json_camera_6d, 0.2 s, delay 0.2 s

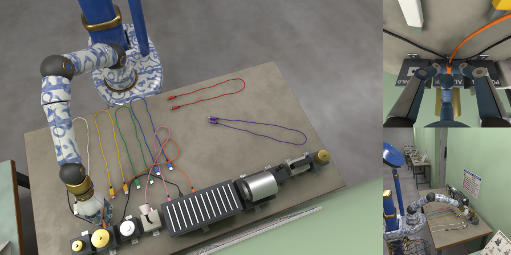R -323 345 978, 19 81 55, 96 -4 -27, 13, tips 0 -8 146, 12 11 143, 17 -10 95. Base. Camera 1086, 2 -40 -92
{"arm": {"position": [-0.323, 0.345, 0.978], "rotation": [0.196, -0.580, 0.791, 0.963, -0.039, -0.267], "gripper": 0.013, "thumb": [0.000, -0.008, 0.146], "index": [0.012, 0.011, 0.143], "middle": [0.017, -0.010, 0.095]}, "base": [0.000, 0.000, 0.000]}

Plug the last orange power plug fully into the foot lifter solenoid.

{"arm": {"position": [-0.320, 0.348, 0.977], "rotation": [0.196, -0.576, 0.793, 0.963, -0.041, -0.268], "gripper": 0.036, "thumb": [0.000, -0.028, 0.147], "index": [0.027, 0.017, 0.143], "middle": [0.017, -0.011, 0.095]}, "base": [0.000, 0.000, 0.000]}
